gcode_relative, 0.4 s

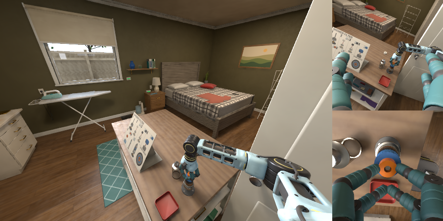R 450 -320 941, 0 0 -100, -97 -26 0, 21, tips 18 -18 130, 19 19 131, -19 5 126, -19 -6 127. L 379 182 1381, 41 -87 -27, -83 -48 28, 112, tips 19 66 131, 19 -66 131, -19 -66 131, -19 66 131. Base. Camera 137 -40 1517, 82 -39 -42, -43 -90 0

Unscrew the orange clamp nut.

T1 G91 G1 X3.6 Y0.0 Z0.1 A0.1 B0.2 C-12.1 S25.9
T1 M100 (thumb) 0.0 -18.6 6.1
T1 M100 (index) 0.0 26.4 10.0
T1 M100 (middle) 0.0 12.2 4.9
T1 M100 (ring) 0.0 -12.3 4.4
